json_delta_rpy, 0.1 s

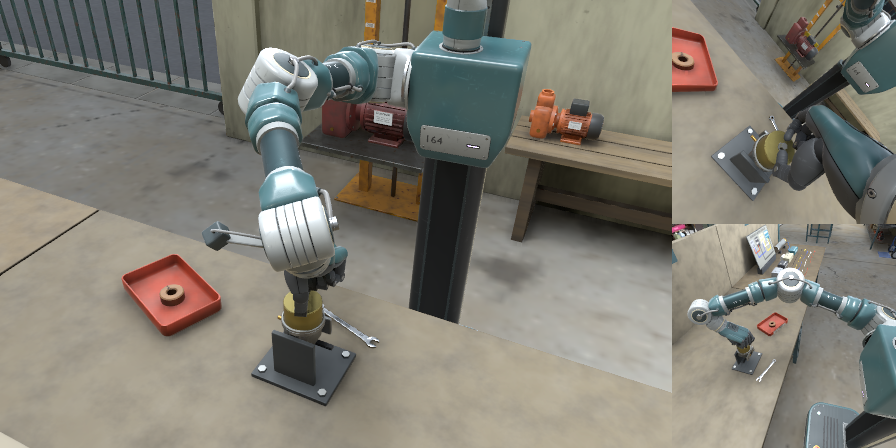R 569 -92 133, -1 1 -100, -97 -23 0, 7, tips 17 31 106, 18 63 108, 6 43 71, -10 40 62, -22 39 56. Camera 1126 169 686, -77 -30 -56, -37 93 1

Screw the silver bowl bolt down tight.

{"arm": {"position": {"x": -0.5, "y": -0.7, "z": -0.1}, "rotation": {"roll": -0.1, "pitch": 0.0, "yaw": 12.0}}}
